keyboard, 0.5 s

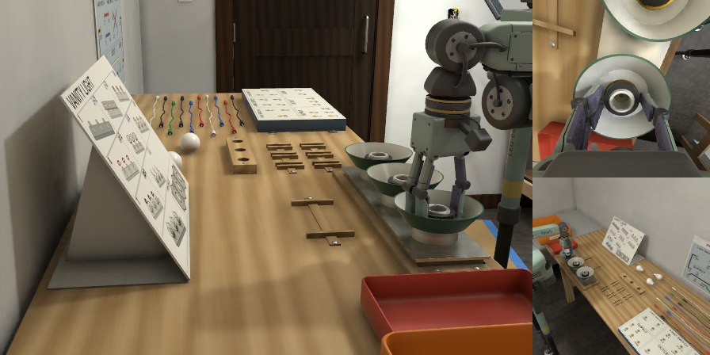R 264 330 862, 0 100 0, 93 0 37, 61. Base. Camera 1253, 0 31 95, 100 -1 0

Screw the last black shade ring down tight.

> f1 w1 e39 x13
